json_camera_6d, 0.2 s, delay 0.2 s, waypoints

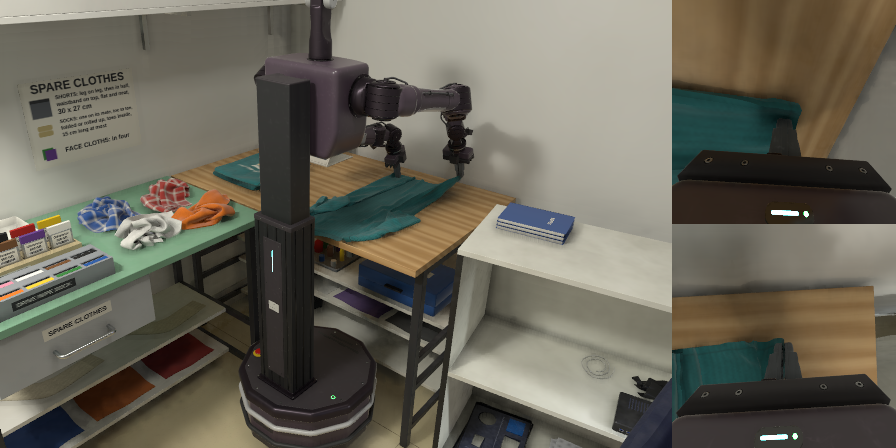R 496 -201 2229, 22 75 62, 79 24 -57, 3. L 266 -213 2395, 20 74 64, 47 -65 60, 0. Base. Camera 1661, 2 -90 -43
{"right": {"position": [0.496, -0.201, 2.229], "rotation": [0.573, -0.619, 0.538, 0.789, 0.237, -0.567], "gripper": 0.003}, "left": {"position": [0.266, -0.213, 2.395], "rotation": [-0.862, -0.180, 0.473, 0.466, -0.649, 0.602], "gripper": 0.000}, "base": [0.000, 0.000, 0.000]}

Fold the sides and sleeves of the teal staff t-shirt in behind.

{"right": {"position": [0.525, -0.169, 2.222], "rotation": [0.606, -0.611, 0.510, 0.769, 0.286, -0.571], "gripper": 0.005}, "left": {"position": [0.265, -0.212, 2.396], "rotation": [-0.864, -0.178, 0.470, 0.463, -0.647, 0.606], "gripper": 0.000}, "base": [0.001, 0.000, 0.000]}
